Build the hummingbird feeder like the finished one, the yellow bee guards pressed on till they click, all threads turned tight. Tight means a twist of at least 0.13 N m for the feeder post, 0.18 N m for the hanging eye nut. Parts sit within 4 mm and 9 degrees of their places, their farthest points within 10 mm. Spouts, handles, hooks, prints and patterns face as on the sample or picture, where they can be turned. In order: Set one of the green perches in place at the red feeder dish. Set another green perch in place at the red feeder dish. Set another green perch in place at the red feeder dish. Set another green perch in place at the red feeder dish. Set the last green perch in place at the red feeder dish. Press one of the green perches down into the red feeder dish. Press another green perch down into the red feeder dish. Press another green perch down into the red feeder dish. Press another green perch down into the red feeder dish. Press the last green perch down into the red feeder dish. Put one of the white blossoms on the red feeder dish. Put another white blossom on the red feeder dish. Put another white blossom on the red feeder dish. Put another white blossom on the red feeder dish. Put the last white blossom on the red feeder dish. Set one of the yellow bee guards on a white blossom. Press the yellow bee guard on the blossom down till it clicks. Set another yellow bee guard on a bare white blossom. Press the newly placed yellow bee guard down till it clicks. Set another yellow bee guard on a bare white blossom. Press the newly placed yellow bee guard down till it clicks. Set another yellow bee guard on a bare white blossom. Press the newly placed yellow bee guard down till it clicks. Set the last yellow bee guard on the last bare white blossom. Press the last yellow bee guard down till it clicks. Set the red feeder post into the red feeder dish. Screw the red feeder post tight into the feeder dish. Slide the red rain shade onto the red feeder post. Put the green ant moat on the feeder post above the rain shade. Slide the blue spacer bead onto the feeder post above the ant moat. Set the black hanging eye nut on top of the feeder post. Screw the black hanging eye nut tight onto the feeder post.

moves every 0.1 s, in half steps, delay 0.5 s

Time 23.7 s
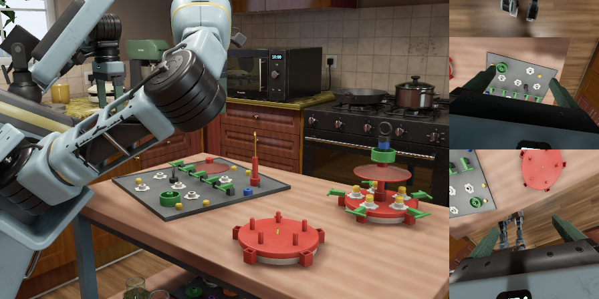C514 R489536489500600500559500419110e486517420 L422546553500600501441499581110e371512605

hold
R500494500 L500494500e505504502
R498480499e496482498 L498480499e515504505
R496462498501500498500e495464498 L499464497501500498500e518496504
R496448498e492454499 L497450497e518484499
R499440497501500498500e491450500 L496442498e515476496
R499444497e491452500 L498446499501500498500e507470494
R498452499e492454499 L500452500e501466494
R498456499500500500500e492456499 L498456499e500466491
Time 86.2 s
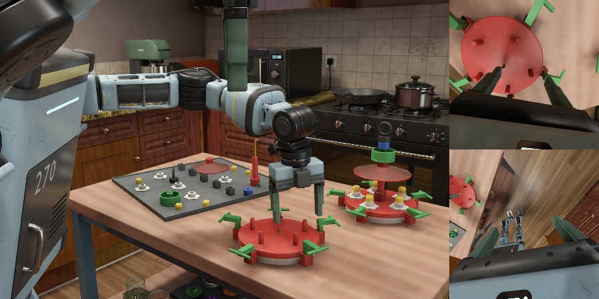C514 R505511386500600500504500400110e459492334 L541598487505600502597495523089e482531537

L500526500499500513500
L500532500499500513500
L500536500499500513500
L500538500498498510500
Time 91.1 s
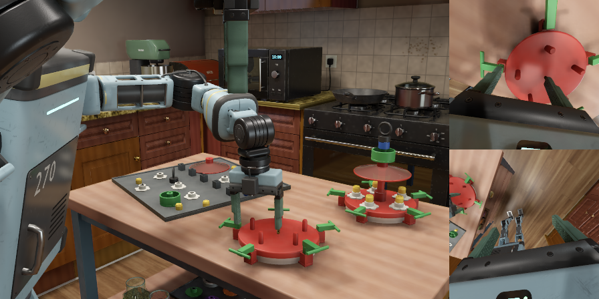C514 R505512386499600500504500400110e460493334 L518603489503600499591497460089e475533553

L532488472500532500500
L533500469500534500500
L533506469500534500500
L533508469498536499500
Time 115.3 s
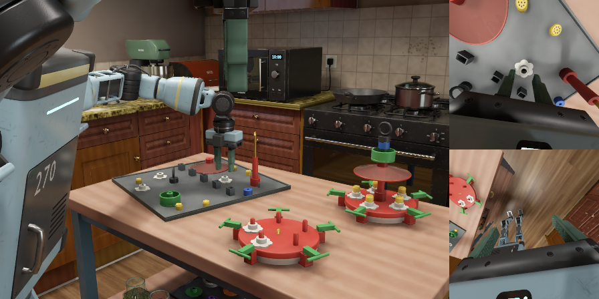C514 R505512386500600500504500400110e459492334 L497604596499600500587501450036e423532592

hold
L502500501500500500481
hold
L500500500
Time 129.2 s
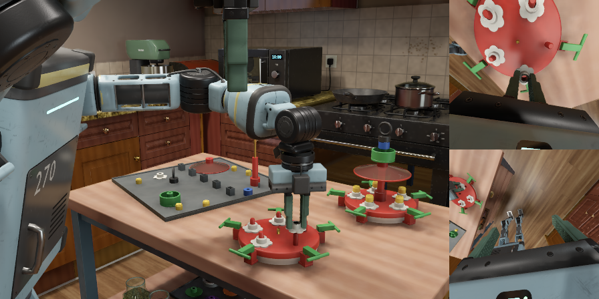C514 R505512386500600500504500400110e459492334 L537596471499600500600501508019e485530525

L502522501
L500520500
L500514500
L500510500
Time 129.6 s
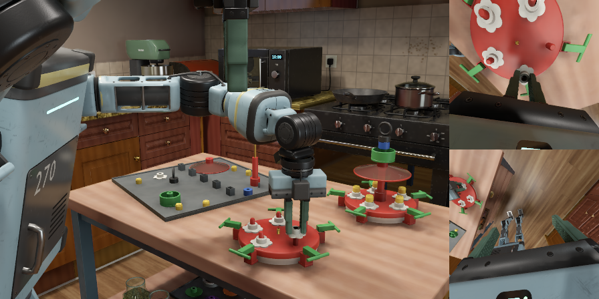C514 R505512386499600500504500400110e459492334 L537599471499600501600501507018e485532525

L500506500
hold
hold
L500502500500500500511
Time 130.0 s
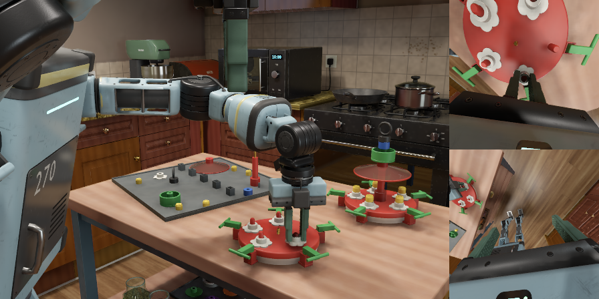C514 R505512386499600500504500400110e459492334 L537604471499600501600501507019e485535524

hold
hold
hold
L499492502
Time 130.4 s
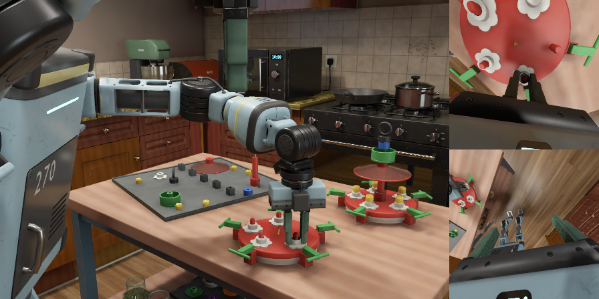C514 R505512386500600500504500400110e459492334 L537605471499600501600501507020e485535524

L498478504
L492464514500498500500
L480456531500494500500e493466545
L463462554500490500500e484466572
L449480576499486502500e472478593
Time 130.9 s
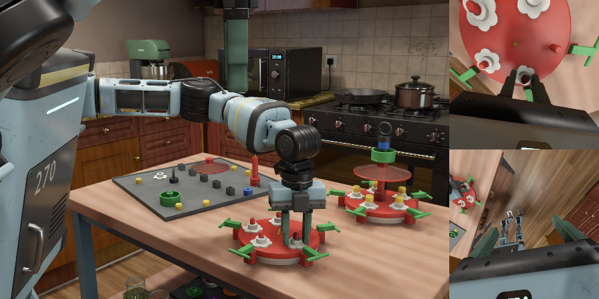C514 R505512386499600500504500400110e459492334 L537605471499600501600501507031e485535524

L442494588499484502500
L436502594499484502500
L437500593500484500500
L437500593500482500500
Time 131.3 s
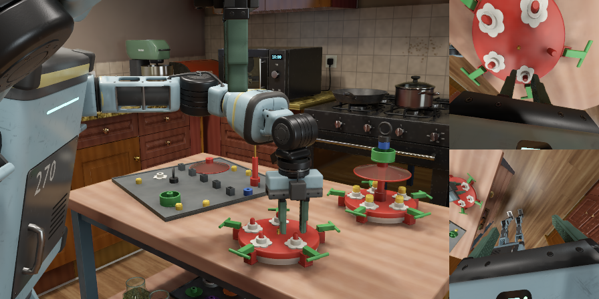C514 R505512386499600500504500400110e459492334 L535598474499600501600501509031e484531529

L435502592501482503500e436492585
L436502594501484503500e430492580
L437502593499484502505e422498577
L437502593500482500500
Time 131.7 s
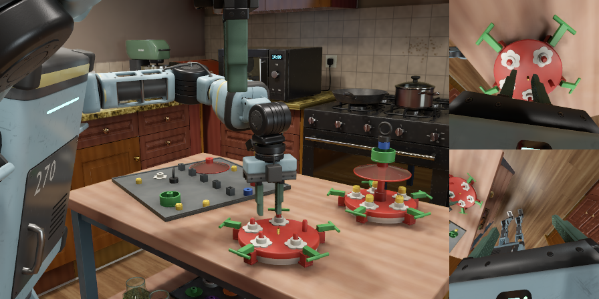C514 R505512386499600500504500400110e459492334 L523596492499600500598501520031e476528551

L437502593502484501500
L439500593502484501500
L439500593499482502500
L436502594499482502500
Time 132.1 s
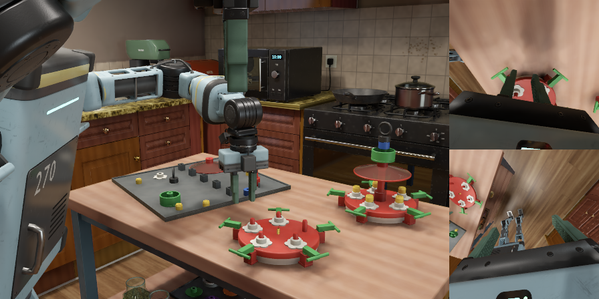C514 R505512386499600500504500400110e459492334 L509596512499600500595500533031e462527570

L437502593500484500500
L437502593502484501500
L439502593502484501500
L439502593500484500500
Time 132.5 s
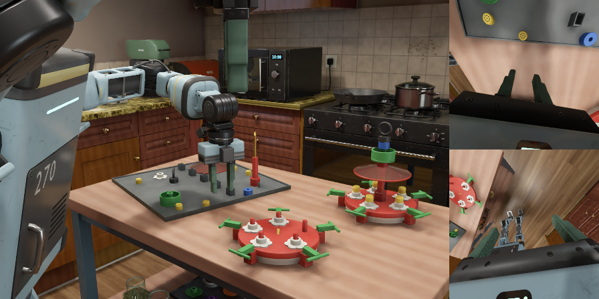C514 R505512386499600500504500400110e459492334 L495596531500600501590500544036e442528585

L438500595500482500500
L436500594502482501500e402516500
L437502593502484501500e407518492
L440502592500484500500e414518486
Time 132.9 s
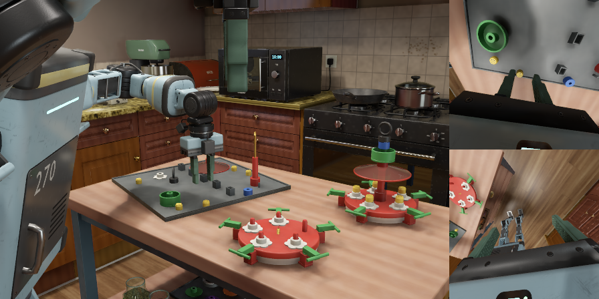C514 R505512386499600500504500400110e459492334 L481597552499600500583501556036e419530593

L439500593500482500500
L437506593501482503500
L443508591502484501500
L442522586502486501500e453508483
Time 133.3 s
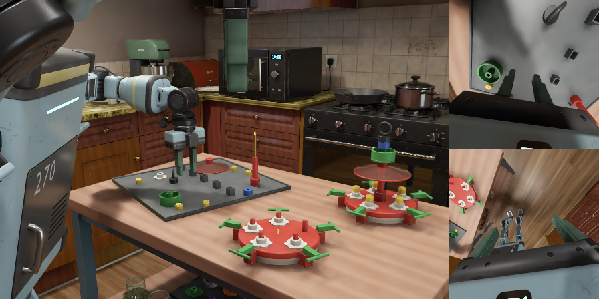C514 R505512386500600500504500400110e460492334 L467597572499600500575501566036e395533595

L451526570502488501500
L467524551500490500500
L481516529
hold
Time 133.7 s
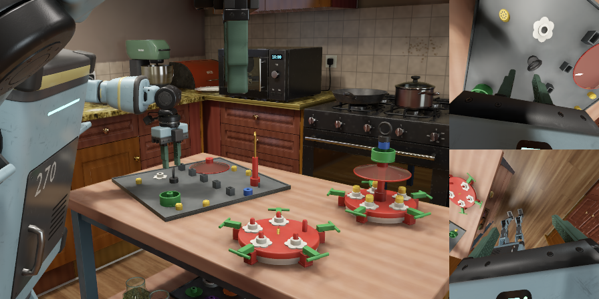C514 R505512386499600500504500400110e460493334 L454597591499600499566501575036e378535591

L499502502
hold
L500500500
L500510500
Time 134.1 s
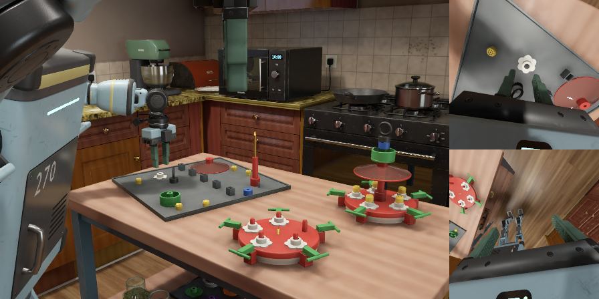C514 R505512386500600500504500400110e460493334 L444602606499600499559501581036e371536589

L500530500
L500540500
L500532500e504506502
L501520498
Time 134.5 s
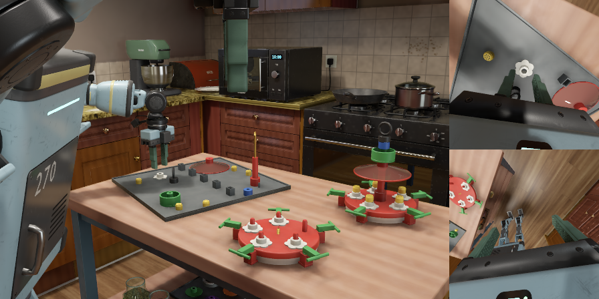C514 R505512386499600500504500400110e460493334 L443603608499600499559501581036e370536588

L503512499
L500508500
hold
hold
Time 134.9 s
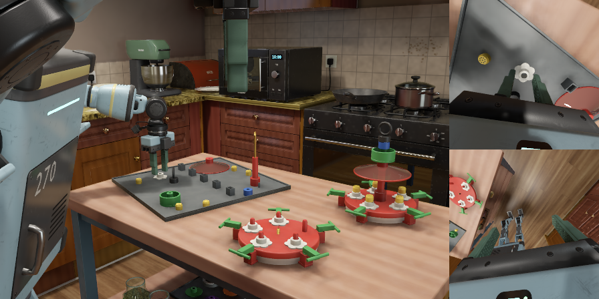C514 R505512386499600500504500400110e460493334 L442609608498600499559501581036e371536589

L500500500501498498481
hold
L500500500500500500500
L500500500
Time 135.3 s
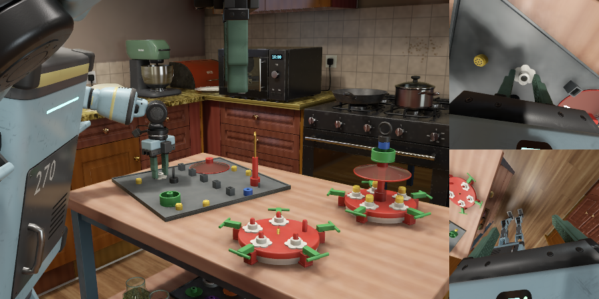C514 R505512386499600500504500400110e459492334 L443611608499600499559501581036e372537589

hold
hold
hold
hold
L501486498
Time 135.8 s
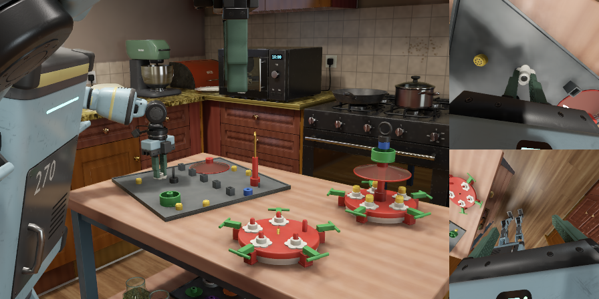C514 R505512386499600500504500400110e459492334 L443611608499600500558501581021e372537589

L504468495
L513444486
L523426473500498500500e504498502
L534430458500496500500e519502506
L547444444500494500500
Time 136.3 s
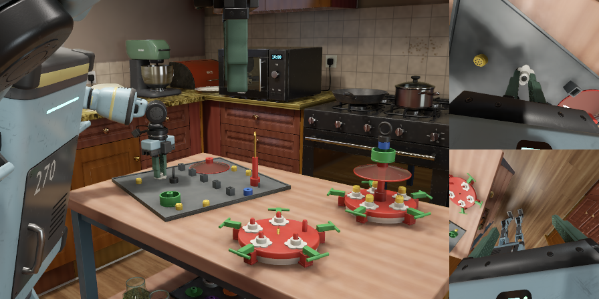C514 R505512386499600500504500400110e459492334 L443611608499600500558501581019e372537589

L558468432500494500500
L565488422499492502500
L568500416499492502500
L568504414498492499500
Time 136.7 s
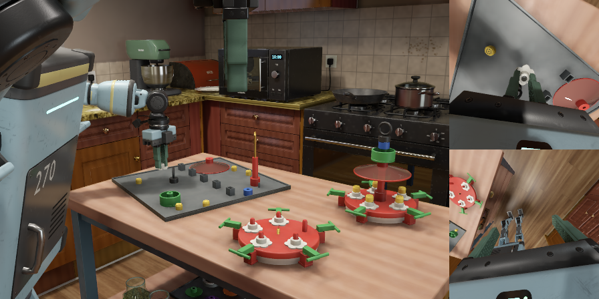C514 R505512386499600500504500400110e459492334 L445600605499600500558501582019e371536589

L568504414498492499500
L570504415500492500500
L570502415500494500500
L568502416498494499500
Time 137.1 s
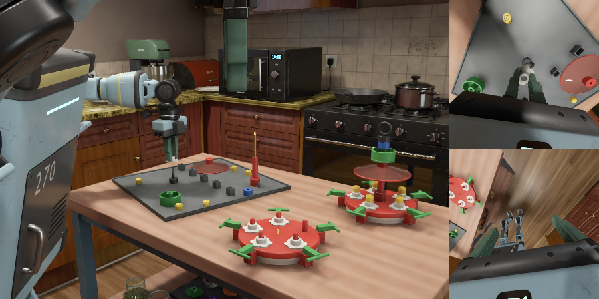C514 R505511386500600500504500400110e460492334 L457592591499600500554500584019e381535592

L568502416498492499500
L570504415500492500500e607484480
L570504415500492500500e606482472
L569500417500492500500e603486465
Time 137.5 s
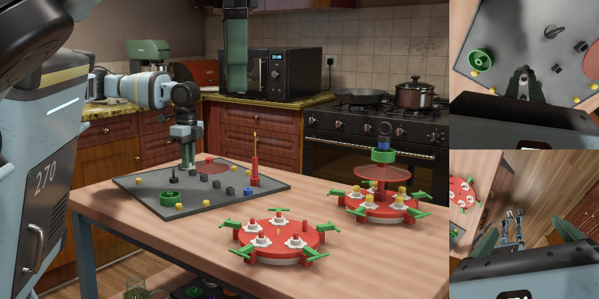C514 R505512386500600500504500400110e460492334 L472593573499600501549500587019e400532595

L568504416498492499500e599492458
L569502417498492499500
L569502417500492500500
L570502415500494500500
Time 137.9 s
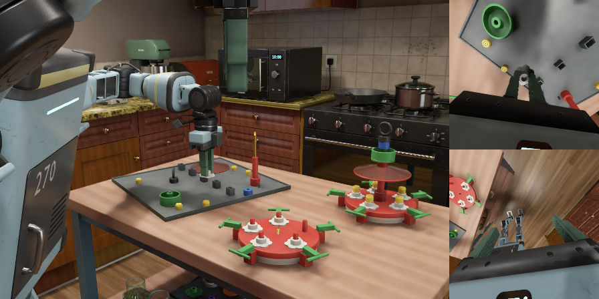C514 R505512386500600500504500400110e459492334 L487594555498600500544500590019e423530593

L570502415501494498500
L569502417499492497500e575498428
L569502417498492499500e571498422
L569502417500492500500e568502416
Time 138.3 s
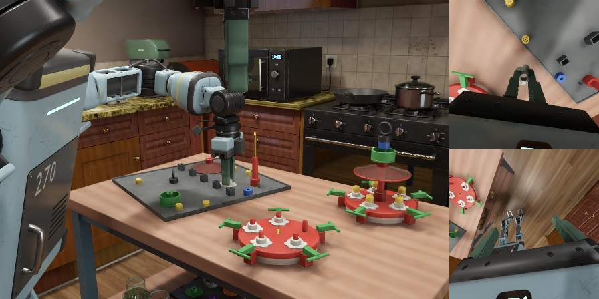C514 R505512386499600500504500400110e460493334 L503594537498600500538500592019e444527584

L568506416501492498500e563508412
L569502417501492498500e556506409
L568502421501494498500e549508404
L562502424501494498500e540510404
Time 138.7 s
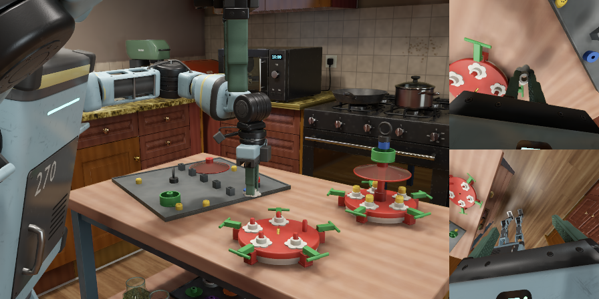C514 R505512386499600500504500400110e460492334 L518595519499600500533500594019e463527569

L547498442499494497500
L531502464
L518502484
L506500496500500500500
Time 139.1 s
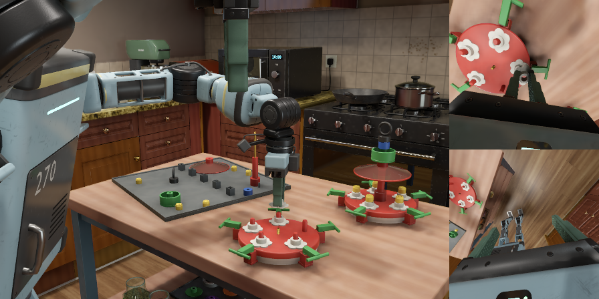C514 R505512386500600500504500400110e460492334 L533595501498600500527500596019e477528550

hold
hold
L500506500
L500510500
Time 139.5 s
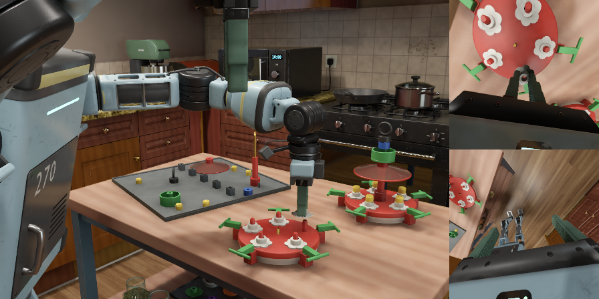C514 R505512386499600500504500400110e460492334 L543596488499600500524500597019e483530533

L499514502500502500500
L499514502
L500516500
L500516500
